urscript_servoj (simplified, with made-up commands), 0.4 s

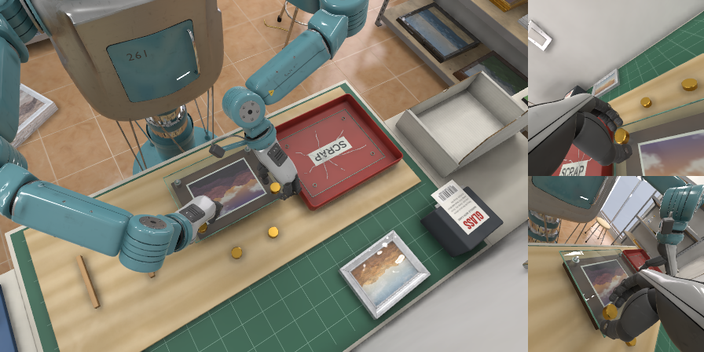R joints 93 25 -93 67 124 -72 -77, 528 -88 67, 0 0 -100, -36 93 0, 35, tips 15 22 124, 24 72 126, 6 71 125. L joints 104 23 -109 106 56 -85 114, 527 101 68, 0 0 -100, -91 -41 0, 35, tips 15 -22 124, 24 -71 125, 7 -71 125. Torso joints 287. Base. Camera 770 -123 768, -36 28 -89, 51 86 6
right: servoj([1.6157, 0.4400, -1.6189, 1.1662, 2.1562, -1.2616, -1.3463])
right: rq_move(163)
right: set_thumb([0.015, 0.022, 0.124])
right: set_index([0.024, 0.072, 0.126])
right: set_middle([0.006, 0.071, 0.125])
left: servoj([1.8234, 0.3936, -1.9088, 1.8431, 0.9696, -1.4837, 1.9840])
left: rq_move(163)
left: set_thumb([0.015, -0.022, 0.124])
left: set_index([0.024, -0.071, 0.125])
left: set_middle([0.007, -0.071, 0.125])
set_torso([0.287])
set_base([0.000, 0.000, 0.0000])

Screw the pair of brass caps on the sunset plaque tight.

right: servoj([1.6085, 0.1725, -1.5994, 0.7368, 2.1381, -1.6989, -1.9235])
right: rq_move(161)
right: set_index([0.024, 0.073, 0.125])
left: servoj([1.7622, 0.2166, -1.8427, 1.5892, 1.1625, -1.7780, 2.3678])
left: set_thumb([0.015, -0.021, 0.124])
left: set_middle([0.007, -0.072, 0.125])
set_base([0.000, 0.000, 0.0001])
